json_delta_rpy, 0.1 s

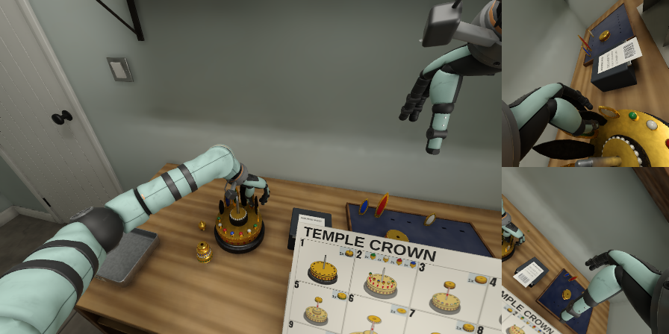R 450 -127 461, 0 0 -100, 100 0 0, 81, tips 13 -10 103, 18 89 104, 3 90 105. L 590 138 117, 0 0 -100, -62 79 0, 20, tips 13 -23 105, 20 -56 105, 5 -56 105. Base. Head 15 31. Camera 130 23 598, 78 22 -59, 26 -97 -2

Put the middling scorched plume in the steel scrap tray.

{"left": {"grip": 0.11, "thumb": {"thumb_x": 0.0, "thumb_y": -1.3, "thumb_z": 0.0}, "index": {"index_x": 0.0, "index_y": 1.2, "index_z": 0.0}, "middle": {"middle_x": 0.0, "middle_y": 1.2, "middle_z": 0.0}}}
